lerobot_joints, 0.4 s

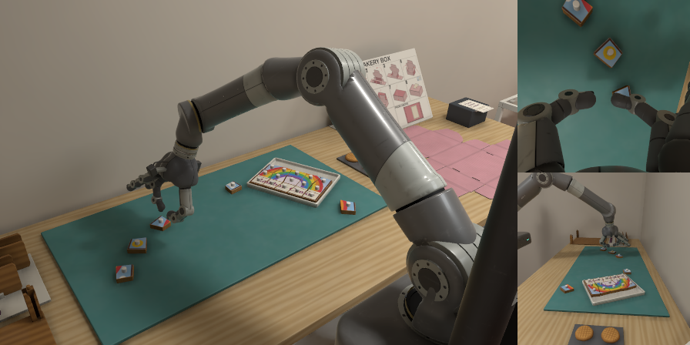R joints 3 49 19 75 -8 58 -21, 738 201 91, 8 36 -93, 98 14 14, 21, tips 0 -24 158, 30 124 157, 0 21 160, -30 125 157. Torso joints 769. Base. Camera -216 596 806, 70 -51 -51, -59 -81 0
{"j1.pos": 2.6, "j2.pos": 48.7, "j3.pos": 18.8, "j4.pos": 75.4, "j5.pos": -7.8, "j6.pos": 57.7, "j7.pos": -20.5, "grip.pos": 14, "thumb_x.pos": 0.0, "thumb_y.pos": -23.7, "thumb_z.pos": 157.9, "index_x.pos": 30.3, "index_y.pos": 124.3, "index_z.pos": 157.2, "middle_x.pos": 0.0, "middle_y.pos": 20.8, "middle_z.pos": 160.1, "ring_x.pos": -30.3, "ring_y.pos": 124.5, "ring_z.pos": 157.2, "t1.pos": 769.4, "forward.pos": 0.0, "left.pos": 0.0, "turn_left.pos": 0.0}

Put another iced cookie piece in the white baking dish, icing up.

{"j1.pos": -4.1, "j2.pos": 56.1, "j3.pos": 19.1, "j4.pos": 66.6, "j5.pos": -10.0, "j6.pos": 59.1, "j7.pos": -20.5, "grip.pos": 14, "thumb_x.pos": 0.0, "thumb_y.pos": -23.4, "thumb_z.pos": 157.8, "index_x.pos": 30.3, "index_y.pos": 124.2, "index_z.pos": 157.3, "middle_x.pos": 0.0, "middle_y.pos": 20.8, "middle_z.pos": 160.0, "ring_x.pos": -30.3, "ring_y.pos": 123.6, "ring_z.pos": 158.0, "t1.pos": 769.4, "forward.pos": 0.0, "left.pos": 0.0, "turn_left.pos": 0.0}
